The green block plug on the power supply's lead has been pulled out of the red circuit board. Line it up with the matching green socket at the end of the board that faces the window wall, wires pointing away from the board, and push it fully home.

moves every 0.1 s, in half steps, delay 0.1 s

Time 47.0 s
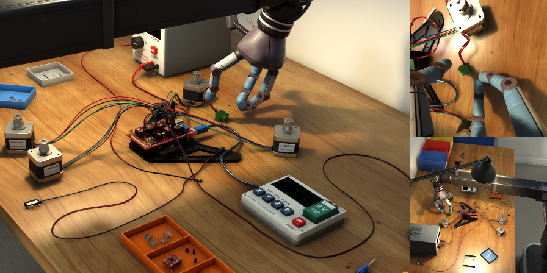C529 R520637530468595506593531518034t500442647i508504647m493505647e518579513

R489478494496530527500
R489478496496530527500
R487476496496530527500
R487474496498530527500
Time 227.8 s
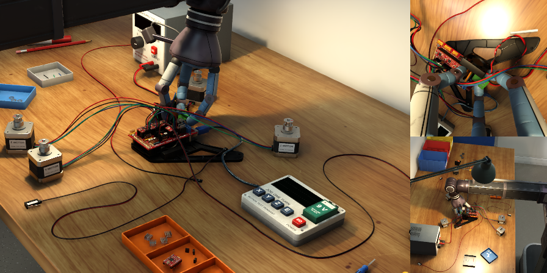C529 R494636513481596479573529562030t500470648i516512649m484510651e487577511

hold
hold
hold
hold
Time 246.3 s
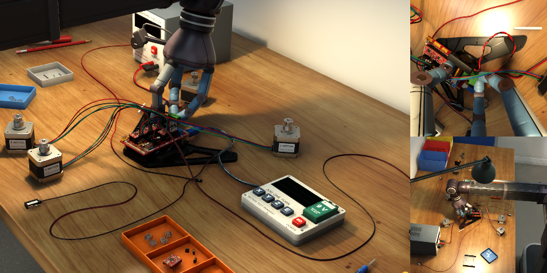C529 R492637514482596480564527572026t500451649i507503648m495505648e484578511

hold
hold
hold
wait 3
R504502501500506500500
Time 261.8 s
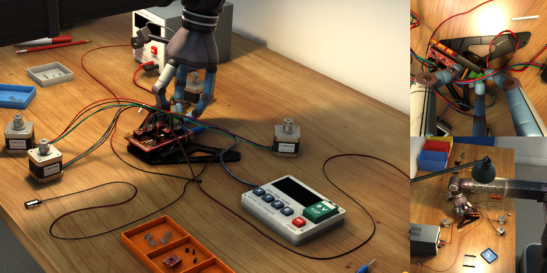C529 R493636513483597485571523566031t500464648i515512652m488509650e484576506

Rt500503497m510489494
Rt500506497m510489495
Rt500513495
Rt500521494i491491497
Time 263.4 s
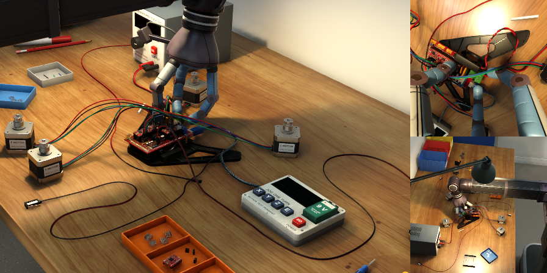C529 R494636513483597484571523566049t500451647i521512647m479512647e485576507

hold
hold
Rm499501499
hold
hold
hold
Rt500491500
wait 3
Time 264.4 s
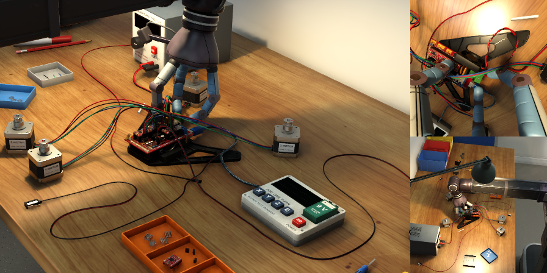C529 R494636513483597484571523566054t500444647i521512647m478512646e485576507

hold
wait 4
R501500504503492504500
R504500510503484506500
R506498513504478510500
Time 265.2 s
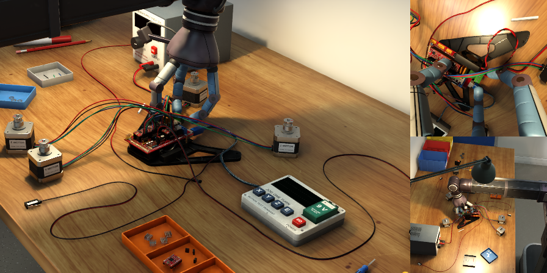C529 R494636513482597484570523568055t500442647i521512647m478512646e485576507

R506498513504478510500
R504498510503484508500
hold
hold
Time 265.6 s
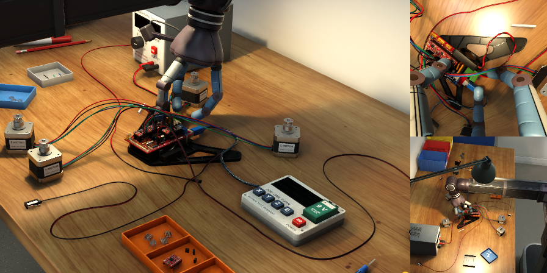C529 R494635515480597484560525576056t500441647i521512647m478512646e487576509

hold
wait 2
R500504500
R500510500
R500512500
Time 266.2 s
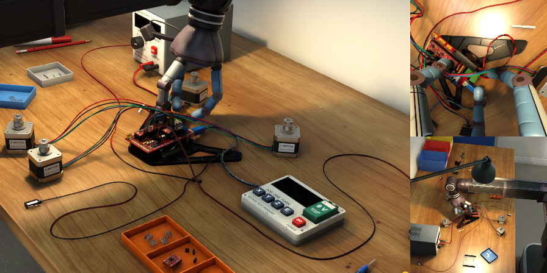C529 R494636515479597484560525576056t500441647i521512647m478512646e488576509

hold
hold
hold
Rt500508500m507496500
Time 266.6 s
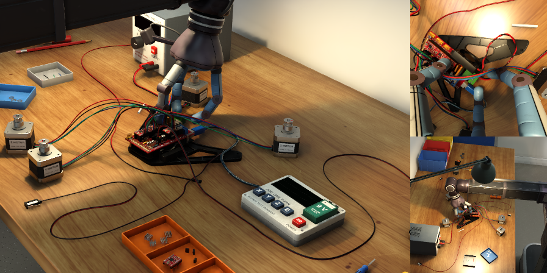C529 R494637515479597484560525576056t500441647i521512647m478512646e488578509

Rm508495501
Rm508495501
Rm509495500
hold
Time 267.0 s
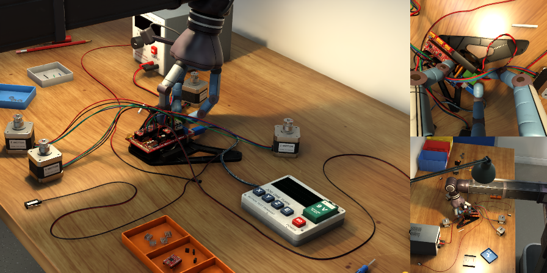C529 R494637515479597484560525576046t500448646i521512647m486508648e488578509

hold
hold
hold
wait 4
Rt500514500
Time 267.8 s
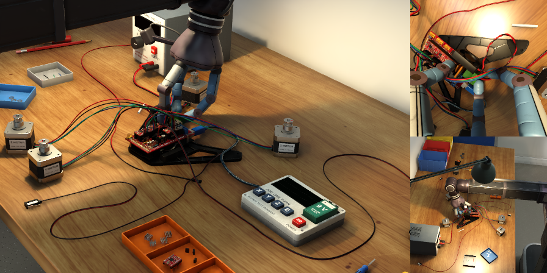C529 R494637515479597484560525576041t500448646i521512647m491505647e488578509

hold
Rt500514500
Rt500518498m501498499
Rt500523496m501495498
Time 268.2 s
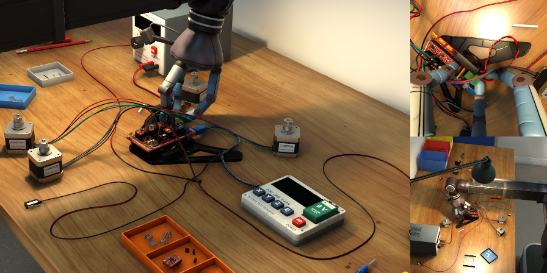C529 R494637515479596484560526576037t500456647i521513647m491508647e488578509

Rt500527494m501492497
Rt500528492m502487496
Rt500529491m504482494
hold
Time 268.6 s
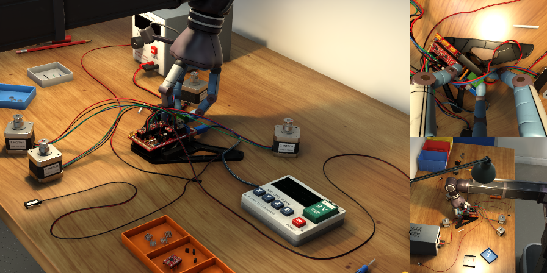C529 R494636515479596483560527576036t500462647i521513647m489511648e488577509

hold
R503502504
R503500504
R503498504t500500499m503492498
Rt500500498m505487497
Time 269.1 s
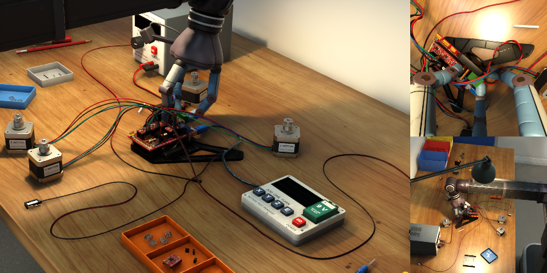C529 R494636515479596483560526576035t500463647i521513647m489511648e488577510

Rt500499498m507482495
Rt500504497
Rt500511497m506486495
Rt500519496m506487495
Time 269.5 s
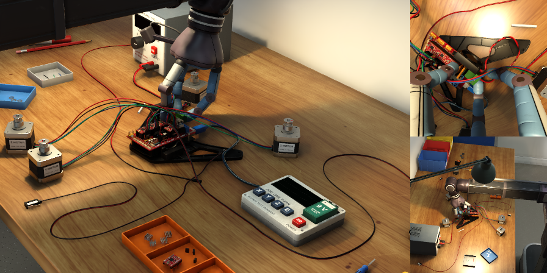C529 R494636515480597484560525576037t500455647i521512647m491504648e488577509

hold
hold
hold
hold
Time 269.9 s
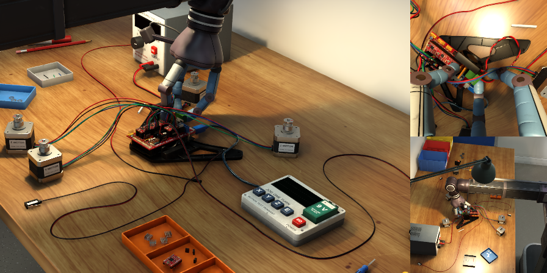C529 R494636515480597484560525576036t500457646i521513647m491506648e488577509

Rm506485494
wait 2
Ri492495501
hold
Ri491494500
Ri492495498
hold
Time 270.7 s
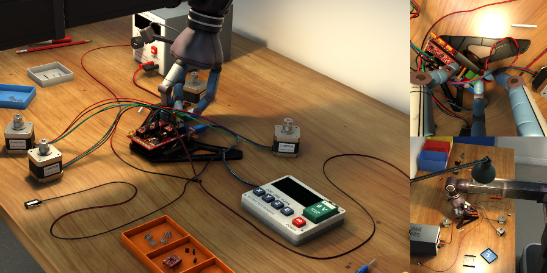C529 R494636515480597484560525576031t500457646i514509648m491505648e488577509

Ri495496498
hold
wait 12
Rt500486500i503502500m491505500
Rt500478499i504503500m492505500
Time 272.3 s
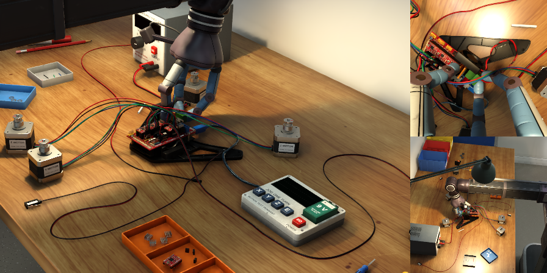C529 R494636515480597484560525576029t500457646i512508648m491505648e487577509

Rt500473497i506503500m492505499
Rt500490499i502501500m492505500
Rt500507501i500499500m496503500
Rt500513502m498501500
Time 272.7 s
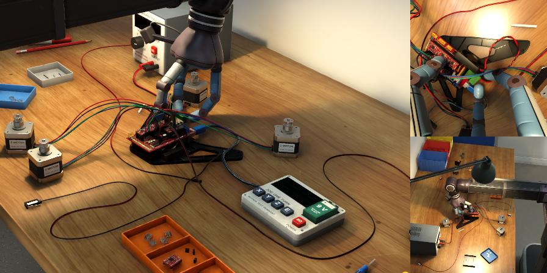C529 R494636515479597484560525576054t500435645i516510647m482511647e488577509

Rt500510501i499499499
Rt500505500m500500499
hold
hold
Rt500501500
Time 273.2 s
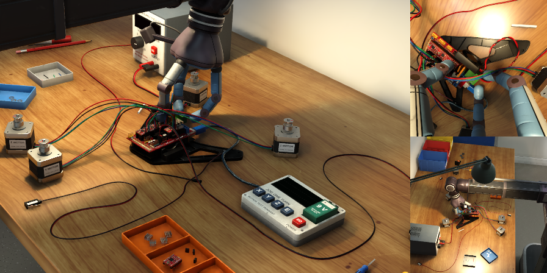C529 R494636515479597484560525576046t500447646i514509647m481511647e488577509

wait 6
R500498498
R500494498
R500490500
hold
hold
hold
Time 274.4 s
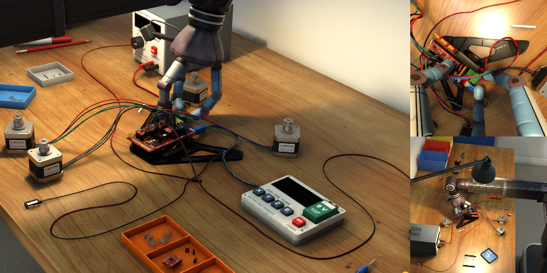C529 R494635515479597484560525576045t500447646i514509646m481511647e488576509

R500500498500502498500
R502502498504514497500
R503502495505526495500
R505504495507536493500
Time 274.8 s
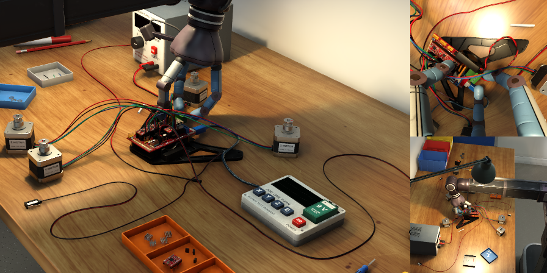C529 R495635515480597487565523572045t500447646i514509646m481511647e488576507

R505504495507536493500
R506502497505526493500
hold
hold
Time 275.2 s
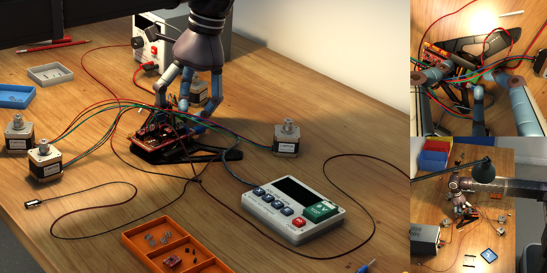C529 R496636515482598493577519561045t500447646i514509646m481511647e487576504

hold
Rt500504500i497498500
Ri496497500
hold
hold
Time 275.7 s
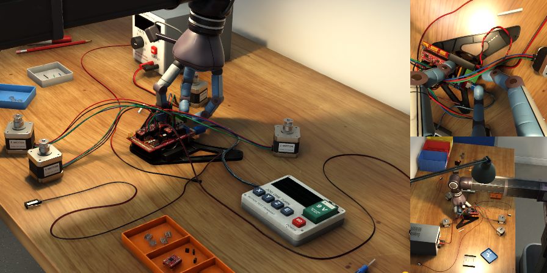C529 R496636515482598493577519561041t500450646i512507647m481511647e487576504

Rt500501500
Rt500502501
Rt500503501
hold
Rt500503500
R500500500t500503499
Rt500503498
Rt500502497
hold
Rt500500499
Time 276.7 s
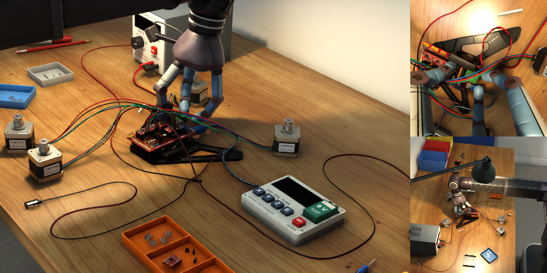C529 R496636515482598493577518561040t500452646i512507647m481511647e487576504

Rt500500501i497498500
Rt500499503
Rt500499504
Rt500500504
Rt500501501
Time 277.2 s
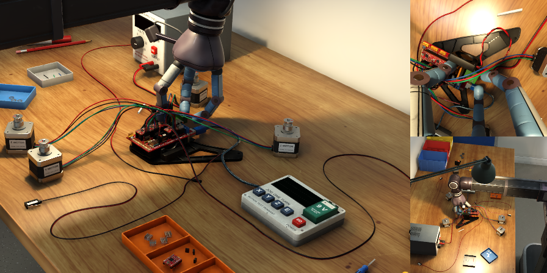C529 R496636515482598493577519561040t500450649i510507648m481511647e487576504

Rt500501498
Rt500502495
Rt500500494i499498499
Rt500502494
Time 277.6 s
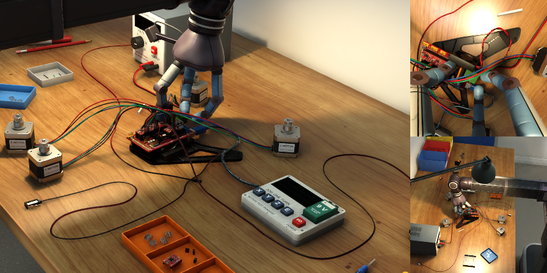C529 R496636515482598493577519561039t500451646i510507648m481511647e487576504

Rt500502497
Rt500503502
Rt500504506
hold
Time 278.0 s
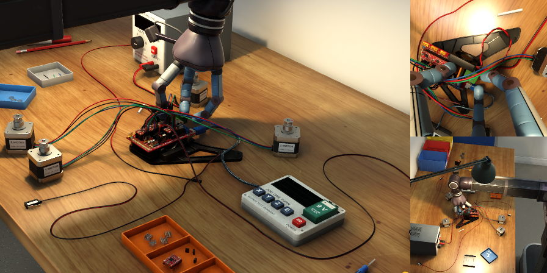C529 R496636515482598493577518561039t500452643i510507647m481511647e487576504

hold
hold
R500498500t500503500
R500496500
hold
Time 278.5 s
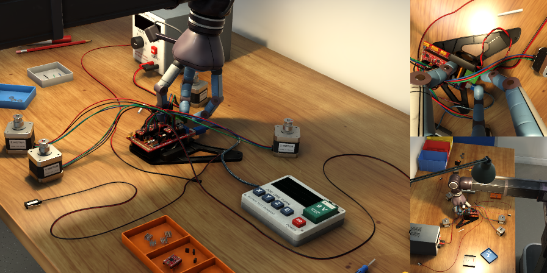C529 R496636515482598493577519561039t500452648i510507648m481511647e487576504

hold
Ri498498499
Ri497496498
Ri496495497
Ri495494497
Ri495493496
hold
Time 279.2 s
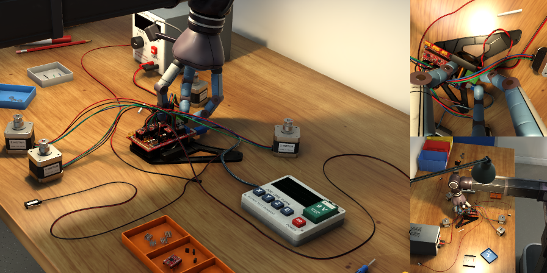C529 R496636515482598493577518561037t500453648i509505647m481511647e487575503

hold
Ri497494498
Rt500507500i498495498
Rt500522497i498496499
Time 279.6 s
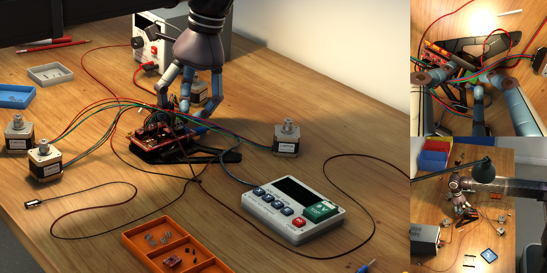C529 R496636515482598493577518561036t500453648i508504646m481511647e487575503

Ri499497499
Ri499496499
Rt500516497i499492498
Ri500488497
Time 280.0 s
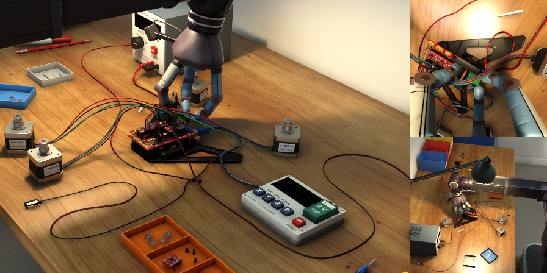C529 R495635515482598493577518561033t500460648i508509647m481511647e487575503

Ri500484496
Ri500483495
Ri499482495
Ri498481495
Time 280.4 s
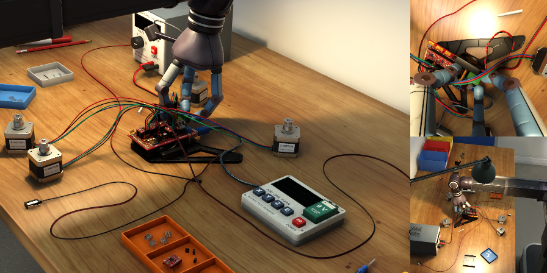C529 R495635515482598493577518561033t500460648i509508647m481511647e487575503

Ri496481494
Ri495480494
hold
Ri494480493
Ri494480492
R500500498500506500500i494480491
R502500498500512500500
R501500496500520500500i493480490
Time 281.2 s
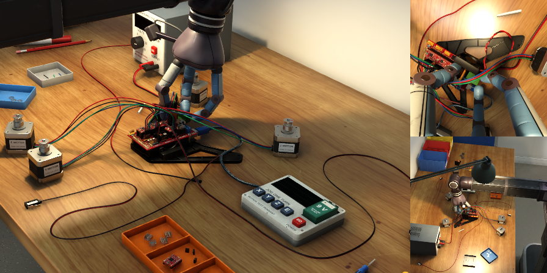C529 R496635515482598494578518560033t500459649i508506647m481511647e487575503

R501500496498522500500i493480490
R499500496498520500500i492480489
R500500498i490480489
hold
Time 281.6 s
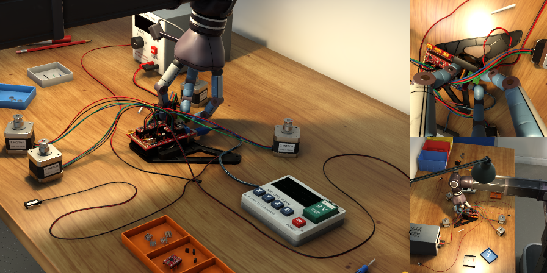C529 R496635514481598495584519551035t500458649i511505647m481511647e488575502

Ri488482489
hold
Ri488483490
Ri488484490
Ri487485490
R500500502500496500500
R500500502500488500500i487486491
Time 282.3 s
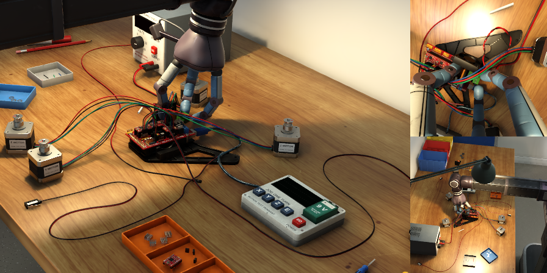C529 R496635514481598496585519550034t500459649i511505647m481511647e488575502

R499500504500482500500i487486491
R499500504500478500500
R500500502498482498500
Ri490484492
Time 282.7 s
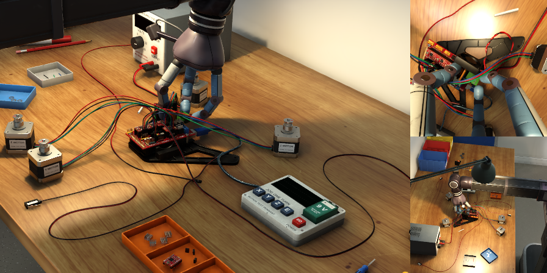C529 R495635515481598494579519559033t500459649i507507646m481511647e487575503

Ri493482492
R500500500500500500500i495481492
Ri496481493
Ri497481493
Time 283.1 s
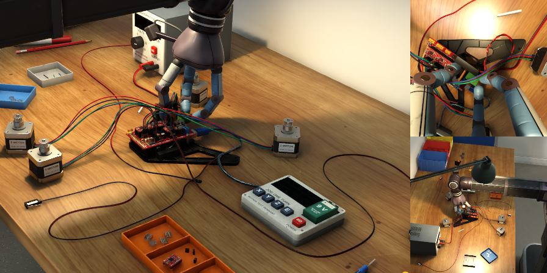C529 R496635515482598493577519561032t500459649i506506646m481511647e487575504

Rt500512498i498485494
Rt500482499i513497499
Rt500472497
Rt500470497i512499499
R500498500t500485497i506507501
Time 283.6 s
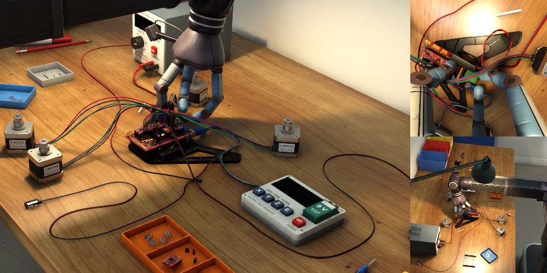C529 R496636515482598493577519560045t500445648i514502645m481511647e487575504

Rt500506500i500507501
Rt500514501i498505502
Rt500513501i497502501
Rt500508500
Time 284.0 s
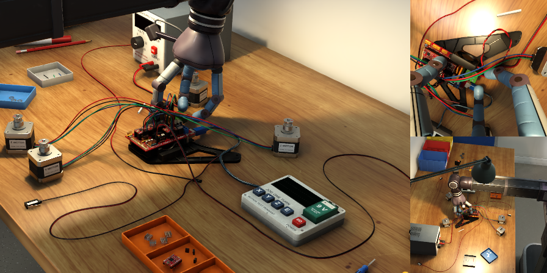C529 R496635515482598493577519561054t500438646i518509646m481511647e487575504

Ri499500500
hold
hold
R500500500498496502500
R498498502497492505500
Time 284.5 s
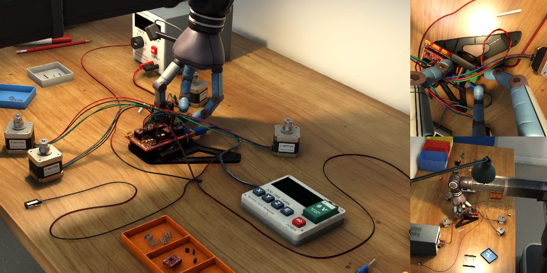C529 R496635515482598493577519561048t500445646i517510647m481511647e487575504

R499498504497488505500
R497496507497488505500
hold
hold
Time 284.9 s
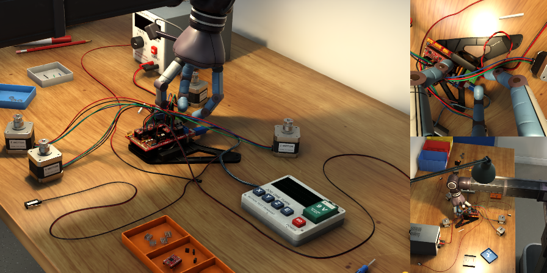C529 R495635515480597490573522565048t500445646i517510647m481511647e488575506

hold
hold
R500504500
R500510500
R500510500
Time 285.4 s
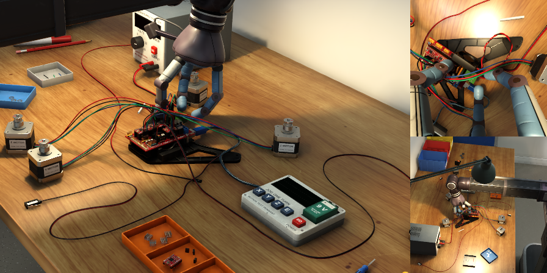C529 R495635516479597489572522565048t500445646i517510647m481511647e488575507

hold
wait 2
Rt500504500m509495501
hold
Rm510494500
